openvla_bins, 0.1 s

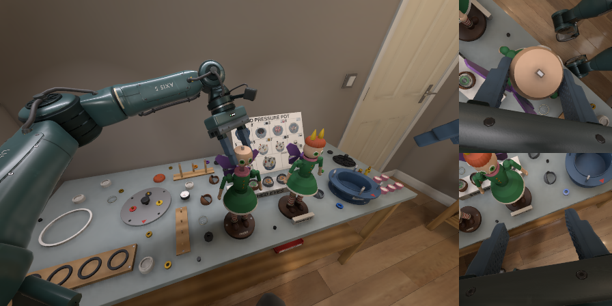R 381 -27 271, -7 36 93, 99 -7 11, 65. L 32 6 410, 38 91 18, -68 40 -61, 53. Base. Camera 1286, 0 -84 -54

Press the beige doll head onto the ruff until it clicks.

128 128 128 128 128 128 151 128 129 129 128 128 127 100 128 128 128
